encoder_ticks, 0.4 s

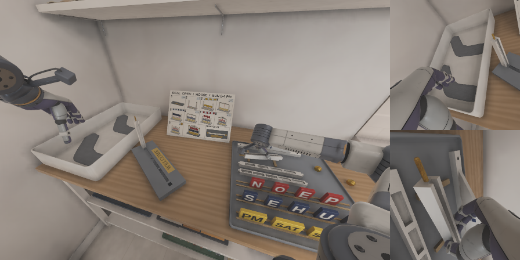R joints 69 83 -81 113 42 -88 39, 431 -545 57, -39 -50 -77, 91 -35 -23, 18, tips 15 30 124, 23 63 125, 6 63 125, -10 42 56, -22 41 51. L joints 94 43 -62 99 67 -98 49, 592 200 310, 0 0 -100, -100 0 0, 96, tips 15 12 123, 21 -106 124, 4 -106 125, -13 -107 122, -28 -104 102. Torso joints 666. Base. Head -22 35. Camera 132 -33 545, 76 -30 -57, -37 -93 0
2830,2996,1129,3330,2530,1045,2489,18,15,30,124,23,63,125,6,63,125,-10,42,56,-22,41,51,3114,2535,1348,3177,2811,936,2604,96,15,12,123,21,-106,124,4,-106,125,-13,-107,122,-28,-104,102,666,0,0,2048,1802,2447

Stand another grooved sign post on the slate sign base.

2891,2971,1190,3307,2838,1066,2181,3,16,42,121,23,58,124,6,58,123,-10,42,57,-21,42,50,3110,2536,1347,3180,2809,939,2606,96,15,12,123,21,-106,124,4,-106,125,-13,-107,122,-28,-104,102,669,0,0,2048,1802,2447
